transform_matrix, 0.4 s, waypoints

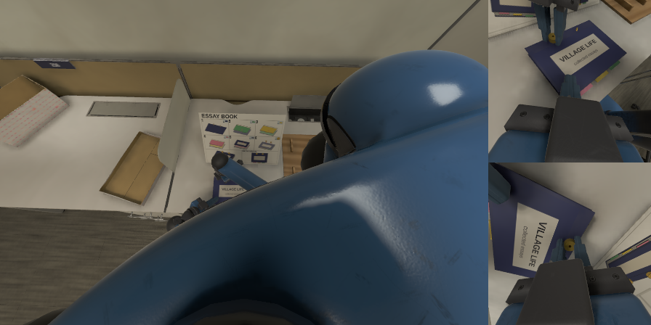R 363 -105 789, 0 0 -100, 100 0 0, 20. L 292 0 792, 14 -81 -56, -99 -17 0, 0. Base. Head -34 66. Camera 78 -33 1635, 33 -22 -92, -56 -83 0
right matrix: -0.003 1.000 0.003 0.363 1.000 0.003 -0.003 -0.105 -0.003 0.003 -1.000 0.789; gripper: 0.020
left matrix: 0.093 -0.985 0.144 0.292 -0.557 -0.172 -0.813 0.000 0.826 -0.005 -0.564 0.792; gripper: 0.000
base: 0.000 0.000 0.000
head: -0.593 1.160

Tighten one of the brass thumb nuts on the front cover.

right matrix: 0.762 0.647 0.000 0.363 0.647 -0.762 -0.005 -0.104 -0.003 0.004 -1.000 0.789; gripper: 0.000
left matrix: 0.098 -0.985 0.141 0.291 -0.564 -0.172 -0.808 0.000 0.820 -0.001 -0.572 0.788
head: -0.591 1.160
